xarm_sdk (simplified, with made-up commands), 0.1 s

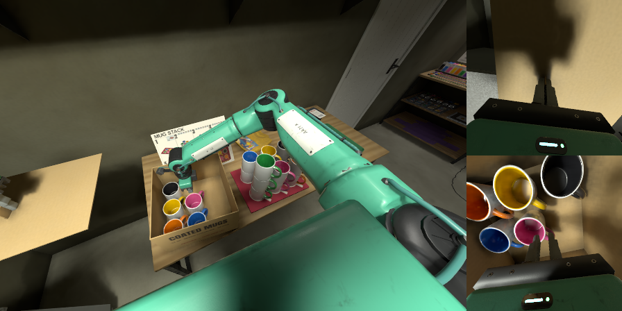R 550 19 155, 0 0 -100, 99 -15 0, 17. L 557 514 358, -1 0 -100, 2 -100 0, 2. Base. Head -22 48. Camera 129 -26 803, 62 -25 -75, -37 -93 0
right.set_servo_cartesian([550.3, 19.0, 155.0, 179.9, 0.1, 81.5])
right.set_gripper_position(132)
left.set_servo_cartesian([557.0, 513.6, 357.9, 179.9, 0.5, 1.4])
left.set_gripper_position(17)
base.move(0.0, 0.0, 0.0)
head.move(-22.0, 48.0)

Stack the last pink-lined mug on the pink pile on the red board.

right.set_servo_cartesian([550.7, 19.5, 146.8, 179.8, -0.1, 83.6])
left.set_servo_cartesian([556.9, 513.4, 358.1, 179.9, 0.5, 1.4])
left.set_gripper_position(0)
base.move(0.0, 0.1, 0.0)
